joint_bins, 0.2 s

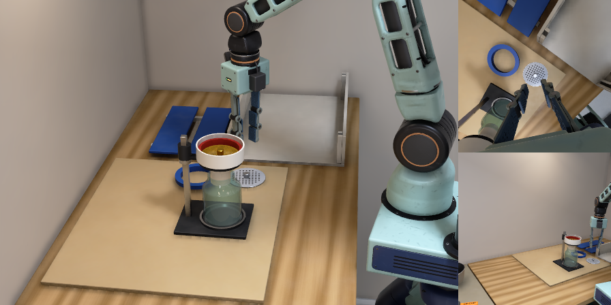R joints 4 12 -11 112 4 56 13, 438 -92 128, 0 1 -100, -48 -88 -1, 34. Torso joints 318. Camera -86 1321 913, 33 -81 -48, -93 -36 -3

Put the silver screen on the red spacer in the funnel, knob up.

131 138 128 134 131 112 122 64 128
